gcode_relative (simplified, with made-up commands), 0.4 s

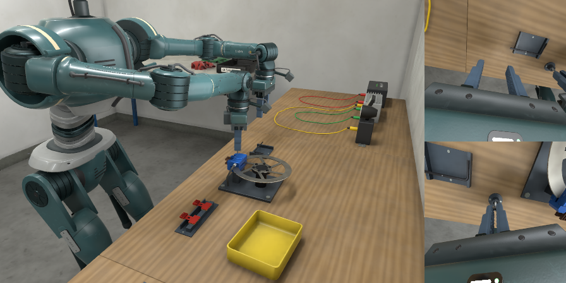R 434 146 56, 0 0 -100, 29 -96 0, 7. L 475 335 115, -1 0 -100, -15 -99 0, 44. Base. Camera 658 -777 476, -29 87 -39, 95 32 0

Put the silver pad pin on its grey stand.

T1 G91 G1 X0.4 Y-0.3 Z-11.5 A0.0 B0.0 C0.0 S0.2
